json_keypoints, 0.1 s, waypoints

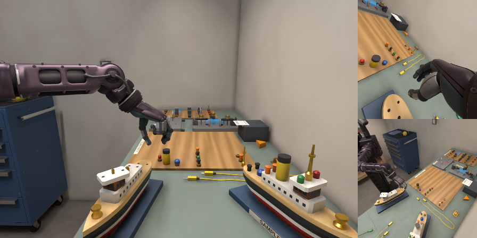R 381 -643 153, 5 -5 -100, 76 -64 7, 27, tips 12 19 104, 20 59 105, 5 59 106, -9 34 55, -18 33 50. Base. Camera -12 -1023 357, 77 59 -26, 60 -80 -1
{"arm": {"points": [375.3, -637.7, 272.4, 363.1, -628.0, 151.1, 399.3, -658.4, 154.3], "thumb": [12.4, 19.4, 104.3], "index": [19.9, 59.3, 105.4], "middle": [5.2, 59.5, 105.6], "ring": [-8.6, 33.7, 55.3], "little": [-18.1, 32.9, 49.7]}, "base": [0.0, 0.0, 0.000]}

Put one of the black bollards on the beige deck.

{"arm": {"points": [448.3, -620.3, 256.5, 436.1, -608.2, 135.4, 472.3, -638.7, 138.0], "thumb": [12.4, 18.3, 104.1], "index": [20.2, 59.0, 105.7], "middle": [5.2, 59.5, 105.5], "ring": [-8.7, 34.3, 54.5], "little": [-17.4, 32.4, 48.9]}, "base": [0.0, 0.1, 0.000]}
